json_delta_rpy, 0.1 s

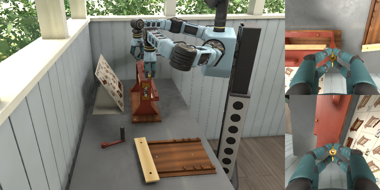R 551 -32 270, 0 0 -100, 81 59 0, 0, tips 19 -5 130, 19 8 130, -19 7 130, -19 -7 130. L 385 258 269, 0 0 -100, -37 93 0, 0, tips 19 7 130, 19 -7 130, -19 -7 131, -19 7 131. Base. Camera 79 1365 705, 27 -86 -44, -95 -30 0

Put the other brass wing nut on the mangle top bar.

{"right": {"position": {"x": 0.0, "y": 0.4, "z": -0.8}}, "left": {"position": {"x": -0.4, "y": -0.1, "z": -0.2}}}
